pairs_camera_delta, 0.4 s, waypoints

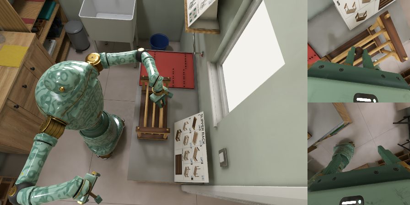R -311 428 879, -4 43 90, -35 84 -41, 110. L 53 14 1119, 20 63 75, -74 60 -31, 23. Base. Camera 1297, 3 -43 -90

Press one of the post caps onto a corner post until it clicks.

R: position x=+0 y=+0 z=+0 rotation rx=+0.0 ry=+0.0 rz=+0.0 | L: position x=+27 y=+109 z=-53 rotation rx=-0.4 ry=+0.4 rz=+0.2 grip=-23 | base forward=+0 left=+0 turn_left=+0.0
